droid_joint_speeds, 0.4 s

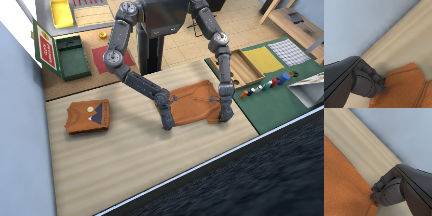R joints 75 38 -89 77 51 -52 52, 658 -202 14, 1 0 -100, 100 1 1, 0, tips 13 33 105, 18 42 106, 3 40 106, -11 39 102, -23 39 92. L joints 78 7 -93 34 65 -46 38, 737 105 14, 0 0 -100, -100 -1 0, 0, tips 13 -31 105, 18 -42 106, 7 -42 106, -11 -38 102, -24 -40 92. Torso joints 635. Base. Camera 908 -431 819, -40 26 -88, 41 91 8

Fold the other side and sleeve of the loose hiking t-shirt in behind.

[-0.01, 0.04, 0.00, 0.07, -0.08, 0.01, 0.07, 1.00, 0.000, 0.000, 0.000, 0.000, 0.000, 0.000, 0.000, 0.000, 0.000, 0.000, 0.000, 0.000, 0.000, 0.000, 0.000, 0.04, 0.11, -0.05, 0.25, -0.13, -0.02, 0.22, 1.00, 0.000, 0.000, 0.000, 0.000, 0.000, 0.000, 0.000, 0.000, 0.000, 0.000, 0.000, 0.000, 0.000, 0.000, 0.000, 0.000, 0.000, 0.000, 0.000]
